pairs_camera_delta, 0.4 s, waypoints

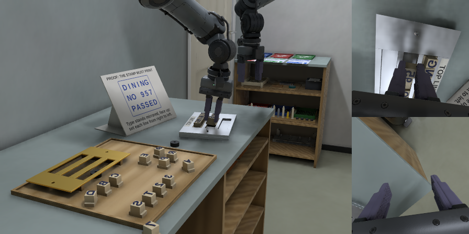R 288 -153 1488, 1 96 28, 87 -14 46, 74. L 112 0 1194, -12 94 31, -96 -19 20, 20. Base. Camera 382, -1 -96 -28

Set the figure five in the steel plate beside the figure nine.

L: position x=+3 y=+5 z=+3 grip=-10 | base forward=+0 left=+0 turn_left=+0.0
